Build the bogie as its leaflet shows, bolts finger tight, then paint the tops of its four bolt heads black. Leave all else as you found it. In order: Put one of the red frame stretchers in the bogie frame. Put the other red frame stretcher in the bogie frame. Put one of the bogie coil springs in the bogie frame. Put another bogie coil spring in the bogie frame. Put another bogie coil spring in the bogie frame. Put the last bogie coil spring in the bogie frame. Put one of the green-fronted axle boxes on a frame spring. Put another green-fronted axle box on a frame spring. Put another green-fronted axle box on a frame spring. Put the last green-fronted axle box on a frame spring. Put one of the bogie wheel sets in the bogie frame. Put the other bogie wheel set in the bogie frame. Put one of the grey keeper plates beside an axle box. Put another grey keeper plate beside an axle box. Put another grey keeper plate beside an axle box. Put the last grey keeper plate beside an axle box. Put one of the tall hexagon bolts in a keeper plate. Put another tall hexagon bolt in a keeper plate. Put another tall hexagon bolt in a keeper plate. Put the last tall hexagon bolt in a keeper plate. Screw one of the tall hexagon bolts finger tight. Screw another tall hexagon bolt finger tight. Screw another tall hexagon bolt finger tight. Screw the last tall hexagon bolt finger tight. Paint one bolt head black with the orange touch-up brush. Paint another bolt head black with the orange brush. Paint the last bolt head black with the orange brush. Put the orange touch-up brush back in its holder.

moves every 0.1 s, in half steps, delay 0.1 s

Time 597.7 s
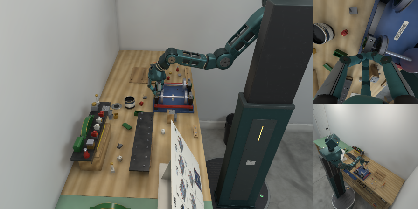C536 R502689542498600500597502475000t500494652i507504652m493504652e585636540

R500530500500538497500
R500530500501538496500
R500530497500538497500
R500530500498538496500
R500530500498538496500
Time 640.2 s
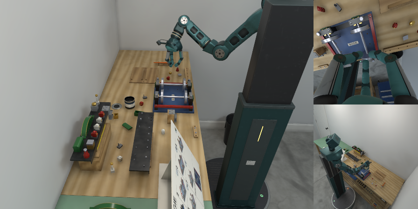C536 R522663583501600500578499563017t500483653i515509653m485509652e586633567

R472484499
hold
hold
R502500501499500502500
R500500500
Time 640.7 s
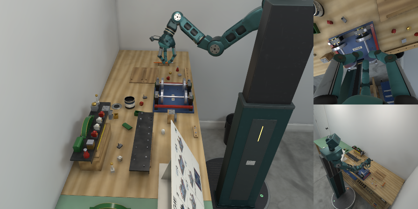C536 R517660583501600500579499561017t500483653i515509653m485509652e584631567

hold
R500502500
R500510500e501512498
R501526498e500528500
R503544500e501542498
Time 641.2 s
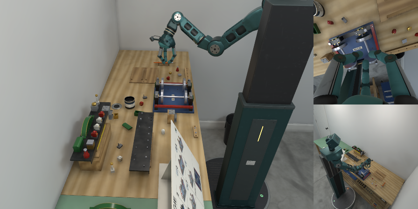C536 R516661583500600500580500561017t500483653i515509653m485509652e584633567

R500552500e504546498
R499552502e503546500
R500548500e501546498
R500538500e499544502
R500520500e496532502
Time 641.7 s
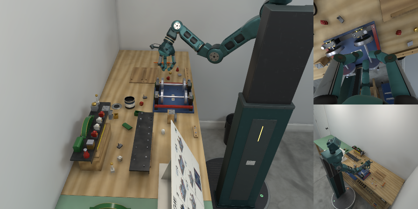C536 R516673583500600500580500561017t500483653i515509653m485509652e584643567

R500504500
hold
hold
hold
R485502505
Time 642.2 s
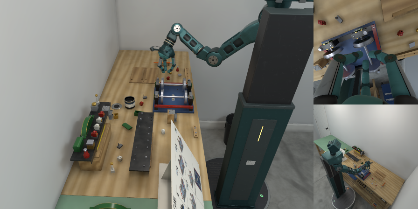C536 R516675583500600500579500561017t500483653i515509653m485509652e584647567

R467504514
R446512522
R436524524
R453534517
R479538508502502501500
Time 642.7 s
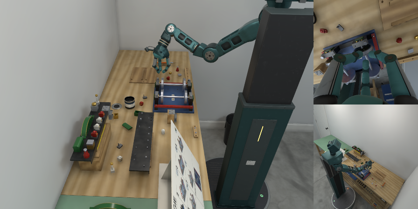C536 R506679587501600500579500561017t500483653i515509653m485509652e576638570

R499526502
hold
R501500498
hold
R497502500t500503500i497498500m502499500
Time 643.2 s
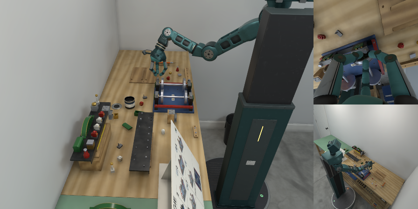C536 R505683587500600500580500560017t500483653i515509653m485509652e577639570

R490514494500498500500t500505500i495497500m504498500
R484524488t500505500
R486520488t500505500i495497500m504498500
R494510495t500505500i495497500m504498500
R500516500t500505500i495497500m504498500
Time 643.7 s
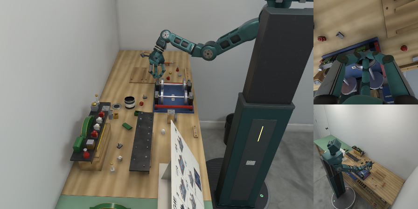C536 R502687586500600500580500561007t500489653i510506653m489506652e575638569

R502526501t500505500i495497499m504497500
R493524505m504498500
R485522511i497498498
R483522520498500499500m502499501
R489522525t500504498i496497498m499500500
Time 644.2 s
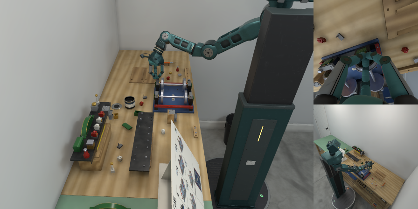C536 R501688586499600501580500561000t500492654i507504654m494504652e574636570

R506516527t500507497i492495496m502499499
R523506520
R535504509t500506497m502499499
R534502498
R522492493
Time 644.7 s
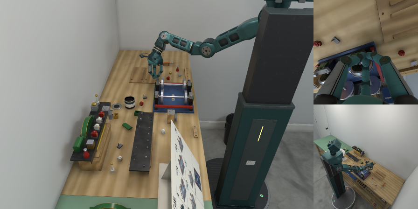C536 R501690591499600500580500560000t500492654i507504654m495503651e575636572

R506478490m501499499
R491478476t500517490i479488485m517490488
R488492465t500529480i466480469m530483473
R491514474t500534473i460477457m536479463
R495528490t500534473m535480464
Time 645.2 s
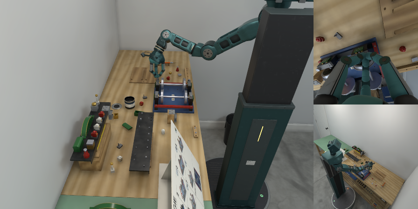C536 R502687587500600500580500561000t500494653i506503653m494503651e576638570

R492524503i461478459
R485524508m535480465
R481522518t500533474i462478460m534480465
R486516525t500528479i467481468m528484474
R506510527t500522484i473484476m522487481
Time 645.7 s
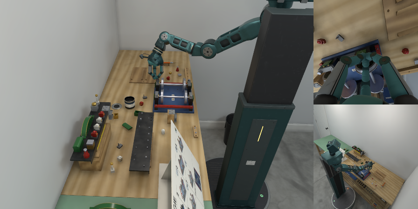C536 R500689587500600500579500561000t500494653i505503653m495503650e573635570

R523504520t500516489i480488484m515491488
R532502509t500509494i488493491m507496495
R531502501t500503498i496498497m499501500
R520490496t500502498i497498498m498501501
R506478490i497498498
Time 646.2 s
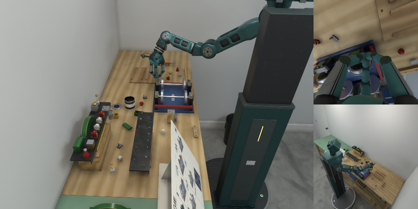C536 R503690591500600500580500560000t500493652i506504652m494503649e576637572

R494478476t500515491i482489487m514492490
R488492465t500527481i468482470m528484475
R491514474t500533475i462478460m534480466
R495528490t500500501i500500501m497502504
R490524505t500500501i500500501
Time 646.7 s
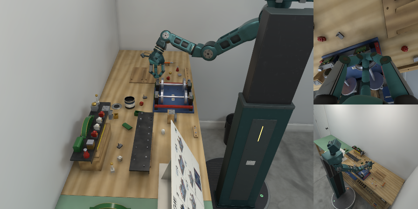C536 R502688586500600500580500561000t500494651i505503651m495503648e575638569

R484520510t500501501i500500502m498501504
R483522520m501499501
R488520526
R505514531m501500502
R521506524t500504497i494497496m500500499
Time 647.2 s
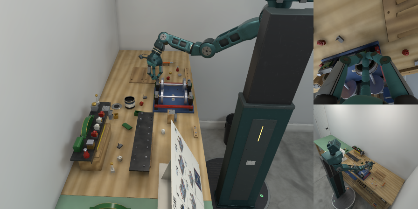C536 R499690588500600500579500561000t500491654i508504654m494503651e573634571

R533504513t500506497i493496496m501500499
R536502502t500506497m500500499
R522490493
R504478490
R491478477t500517490i479488485m516491489
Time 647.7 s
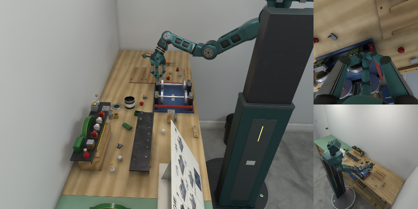C536 R504689591500600500580500560000t500492653i507504653m493504651e577638572

R488492465t500528480i466481469m529483474
R492512472t500533474i461477458m535480464
R497528492m535480465
R490524505i462478459
R484522510t500533475i462478461
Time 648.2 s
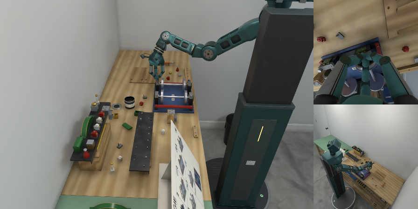C536 R502688586499600500580500561000t500494652i505503651m495503650e575638569

R481522518t500530477i465480465m532482469
R488514526t500524483i470483473m526485478
R506510527t500518488i476486481m519489485
R523502520t500512492i484491488m511493492
R532502509t500505497i492495495m503498498
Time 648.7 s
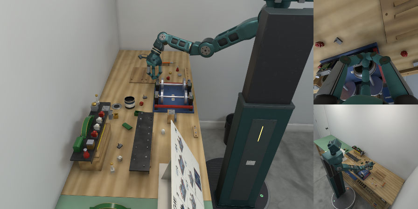C536 R499690590500600500580500561000t500493652i506503652m495503649e574635572

R531502501t500501499i497498498m498501501
R520492496i497498498
R506478490t500502498
R494478476t500515491i482489486m514492490
R488492465t500527482i468482471m528484475
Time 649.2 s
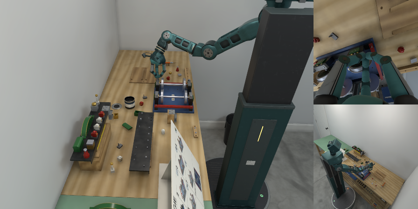C536 R504687590500600500580500560000t500492652i506504652m493504650e576638571

R491514474t500532475i462478460m534480465
R495528490t500531476m534481467
R490524505t500531476
R485520511i463479463
R481518518t500529479i466480467m531482471
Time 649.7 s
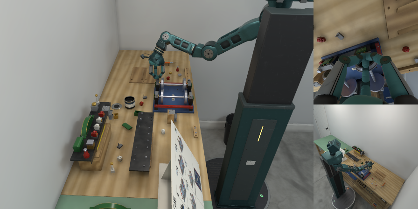C536 R502688586500600500580500561000t500494651i505503650m495503649e575638569

R488512526t500523484i471483474m525486479
R505508525t500517489i477487482m518489487
R523502520t500511493i485491489m511494493
R532502509t500505497i493496495m503498498
R531502501t500501500i498499499m498501502
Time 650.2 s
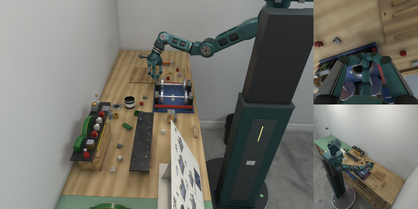C536 R501690591500600500580500561000t500493651i506503652m495503649e575636572

R518490495t500501499
R505476491m498501501
R494478476t500514491i482489487m514492490
R488490465t500526482i469482471m528484475
R490498472t500532476i463479460m534480465
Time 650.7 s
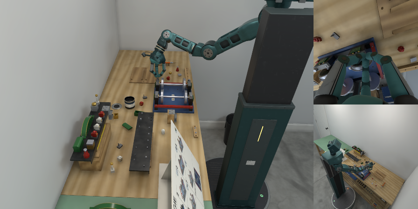C536 R503687588500600500579500561000t500493651i506503651m494504649e576639570

Rt500531477i463479462m533481467
Rt500531477m533481468
hold
Rt500529479i465480466m531482471
Rt500523484i471483474m525486479
